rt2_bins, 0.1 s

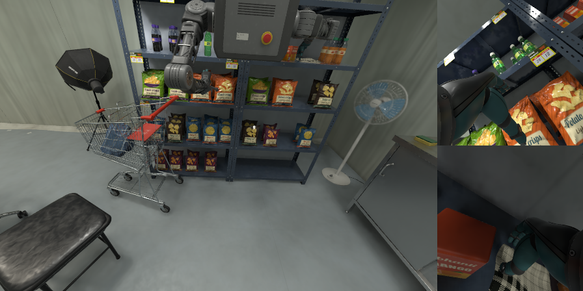R 706 -567 1324, -1 0 -100, 99 -12 -1, 49, tips 15 15 124, 21 79 125, 4 79 125, -12 79 122. L 351 207 1161, 86 1 -50, -50 0 -86, 96, tips 15 12 123, 21 -106 124, 4 -106 125, -13 -107 122. Base. Camera -937 143 1438, 84 -3 -55, 0 -100 6

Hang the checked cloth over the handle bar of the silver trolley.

0 128 130 131 128 128 128 140 128 132 128 128 124 129 128 124 128 128 124 128 128 128 128 128 128 128 0 128 128 128 128 128 128 128 128 128 128 128 128 128 128 128
